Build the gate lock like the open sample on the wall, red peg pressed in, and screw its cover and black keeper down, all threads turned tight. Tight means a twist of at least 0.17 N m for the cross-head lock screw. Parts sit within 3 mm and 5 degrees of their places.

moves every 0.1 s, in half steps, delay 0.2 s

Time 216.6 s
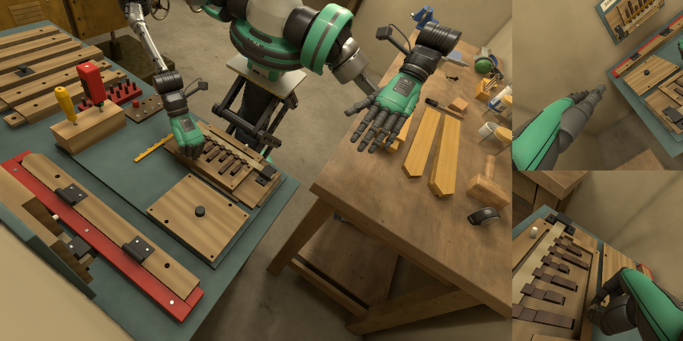C550 R484658382500600497566498425000t516536624i517556626m507545563r490543556l478542550e426590470 L588592365501600500554500584031t562400576i526360601m504348603r483358601l461379588e637613416

Lt488526512i492569525m500589509r504573513l506542516
Lt477538507i496577513m502593469r506594477l514574498
Rt503510497 Lt468541495i499550501m503559453r506569450l515568465
Lt477529492i499521497r502525455l504536459
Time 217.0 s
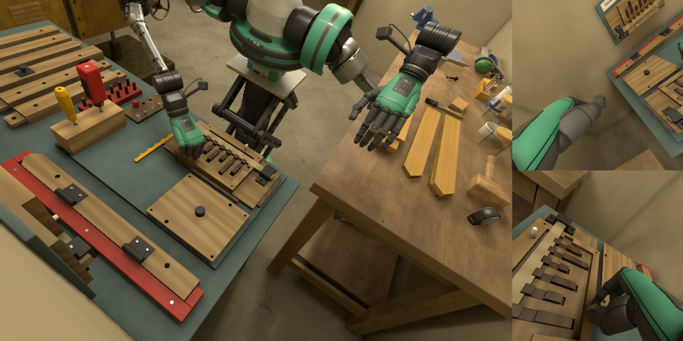C550 R484658382500600497566498425000t516536624i517556626m507545563r490543556l478542550e426590470 L588592365501600500554500584000t546424589i517426629m504438611r487435612l473426603e637613416

Lt487515495i500505499r501503480l505507476
Lt495504498i500503499m500501494r500500494l503500494
Lt498502499i500503499m500500495l501499496
Lt498503499
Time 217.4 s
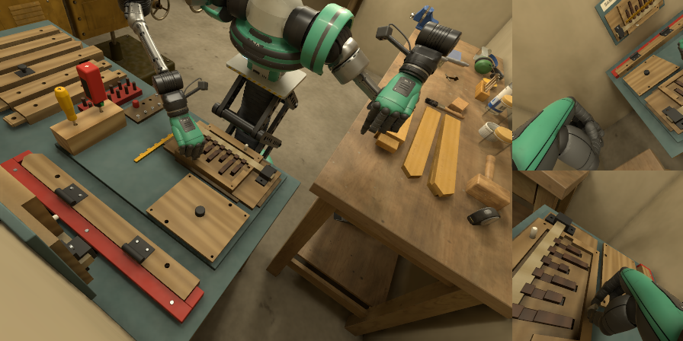C550 R484658381500600497567498425000t516536624i517555626m507545563r490543556l478542550e426590470 L588592365501600500554500584000t523453581i517448626m506457577r490460567l477462563e637613416

Rt502507498i501493498 L496502498i501503499
Rt500502499i500498499 L481510494500506500500e506494507
Rt500499500i500501500 L462522488499512502500i500503499e511490511
Rt500499500i500501500 L440534484497518503500e508492508
